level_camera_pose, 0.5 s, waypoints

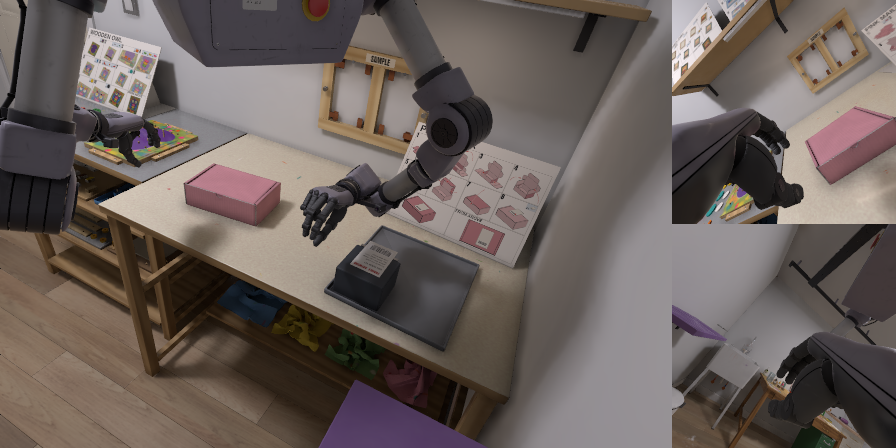R 15 498 673, -42 62 -66, -33 -79 -52, 31, tips 15 24 124, 23 70 125, 5 70 125, -11 40 66, -27 38 60. L -411 459 895, 15 91 40, -30 43 -85, 52, tips 15 -14 125, 23 -80 126, 5 -81 126, -11 -40 66, -27 -38 60. Base. Camera 676, 7 56 82, 99 -12 0
R504624418458562434467421448031t500500500i500500500m500500500r500500500l500500500 L397615474515591540470543415052t500500500i500500500m500500500r500500500l500500500 B500500500

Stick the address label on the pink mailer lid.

L397615474515591540469542415052m500501500l500500499 B471440681
